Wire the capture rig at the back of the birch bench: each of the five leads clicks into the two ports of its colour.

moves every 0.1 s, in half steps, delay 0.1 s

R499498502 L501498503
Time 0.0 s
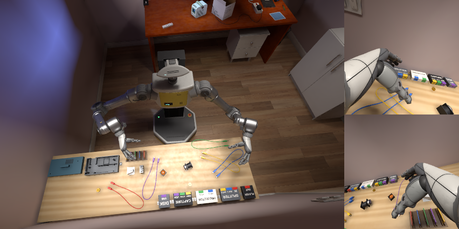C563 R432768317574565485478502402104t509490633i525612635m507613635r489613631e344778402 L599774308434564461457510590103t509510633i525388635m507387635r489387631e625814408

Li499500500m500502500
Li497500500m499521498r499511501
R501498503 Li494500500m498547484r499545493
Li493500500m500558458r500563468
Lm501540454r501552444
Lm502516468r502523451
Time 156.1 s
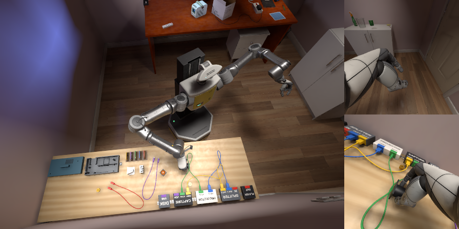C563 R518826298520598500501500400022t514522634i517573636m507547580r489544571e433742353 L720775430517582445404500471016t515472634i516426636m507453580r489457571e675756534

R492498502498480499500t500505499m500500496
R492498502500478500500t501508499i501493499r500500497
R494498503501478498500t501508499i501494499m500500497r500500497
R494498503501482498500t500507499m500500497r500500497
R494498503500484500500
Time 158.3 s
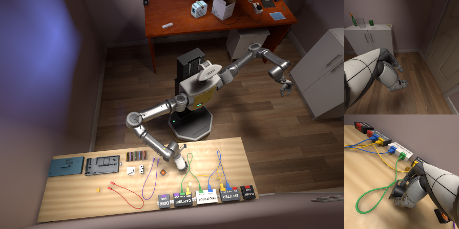C563 R515826300519598506531500405026t513519634i516575636m507547572r489545564e427743360 L720775430517582445404500471016t515472634i516426636m507453580r489457571e675756534

R497456501t499491500i500512500m500500506r500499505
R491432500t499495500m500500505r500500504
R480414496501500498500t500498500e477510538
R463402489t500501500e474516543
R447402484t500502500e473518545
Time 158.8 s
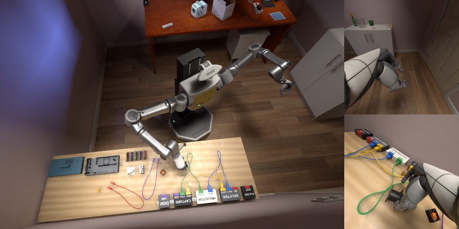C563 R513813299520598506530500405043t512509634i516590636m507547580r489544571e424744366 L720775430517582445404500471016t515472634i516426636m507453580r489457571e675756534

R444412485
R452426487
R465444490
R474458493
R482474495
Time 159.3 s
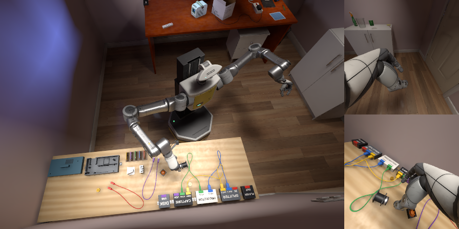C563 R501791296520598507531500405042t512511634i516591636m507547580r489544571e419748375 L720775431517582445404500471016t515472634i516426636m507453580r489457571e675756534

R490486497
R496492500
R499496502
hold
hold
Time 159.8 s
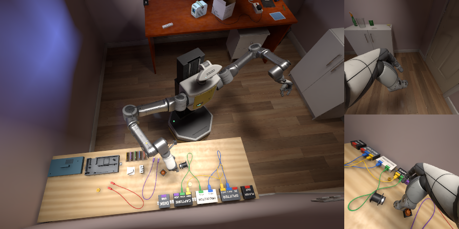C563 R498787295520598507530500405042t512511634i516591636m507547580r489544571e419748375 L720775430517582445404500471016t515472634i516426636m507453580r489457571e675756534

hold
R519500503500496500500t500501500i500497500
R542500507503492499500t501504500i500494500
R568498510507486499500t501508500i500491500
R586498513510482499500t502509500i500490500
R601498515514478499500t501508500i500489500
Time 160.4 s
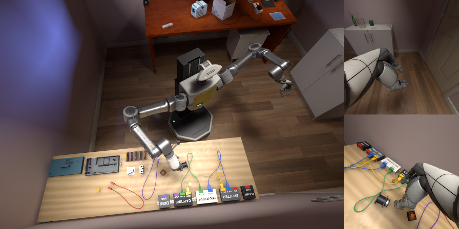C563 R507787296520597510536502407035t513515634i516585636m507547580r489544571e421745370 L720775430517582445404500471016t515472634i516426636m507453580r489457571e675756534

R609498517516474500500t501507500i500489500
R614500517516470500500t501508500i500489500
R614500517518468501500t501509500i500493499
R612500516517470502500t501510500i500494499e588470418
R612498516517470502500t500500499e597470423
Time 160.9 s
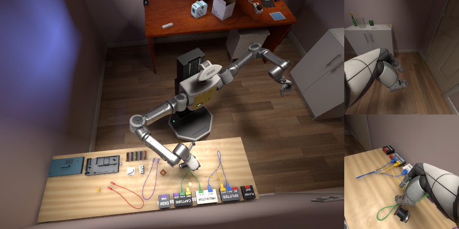C563 R533788300515595527556514418016t514526634i516569636m507547580r489544571e438737348 L720775430517582445404500471016t515472634i516426636m507453580r489457571e675756534

R614498517517470502500t500504498i501491498m500500499r500500499e604478427
R614500517514472503500t500501500i500499500m499500500r500500501e608486432
R601500515511478504500r500500501
R585500515510484503500t500501501i499504501
R564500512506490501500t501503501
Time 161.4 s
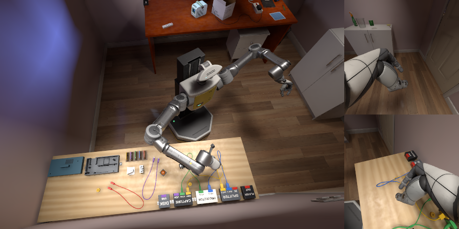C563 R566787305500589545575530441007t516532634i517563635m506547580r489544572e466732329 L720775430517582445404500471016t515472634i516426636m507453580r489457571e675756534

R545500509502492501500t501505499i501495499r500500499
R527498506500496500500t500501500i500501500
R514498503501498498500t500501500
R505498503
R500498500r500500501
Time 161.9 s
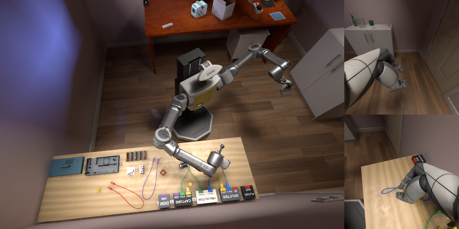C563 R577788307495588548579533447004t516535634i517564635m506547580r489544571e477732324 L720775431517582445404500471016t515472634i516426636m507453580r489457571e674756534

hold
hold
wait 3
R495498502
hold
hold
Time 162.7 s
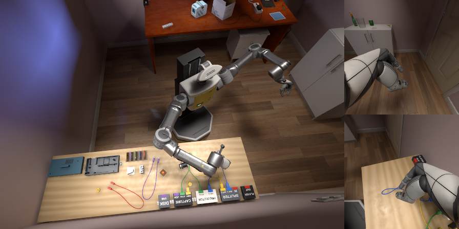C563 R577787307496588548579532448004t516536634i517565635m506547580r489544572e477732324 L720775431517582445404500471016t515472634i516426636m507453580r489457571e674756534

hold
hold
B498497501
B495492503
R496498500500500500500 B491487506
B487482508
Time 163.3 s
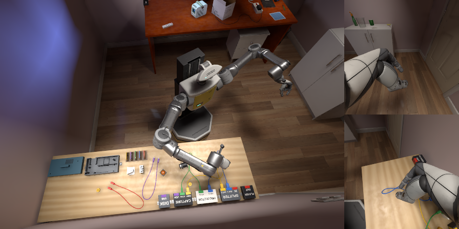C563 R577788307496588548579532448004t516536634i517565635m506547580r489544572e476732324 L720775431516582445404499471016t515472634i516426636m507453580r489457571e672756535

B484476509
B481470511
R497500501 B478466514
B475461516
B472457517
